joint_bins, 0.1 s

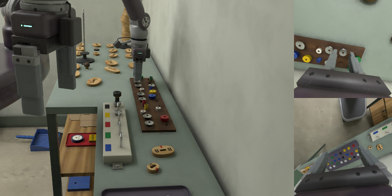R joints 5 -2 13 117 0 52 -5, 353 -214 264, 0 0 -100, 0 100 0, 94. L joints 54 45 16 88 0 31 -35, 316 544 44, 0 0 -100, -33 94 0, 37. Torso joints 679. Base. Camera 572 -602 442, -17 91 -39, 98 20 5

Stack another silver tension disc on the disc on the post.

128 128 128 128 128 128 128 255 128 131 129 126 128 126 128 101 128 128 128 128
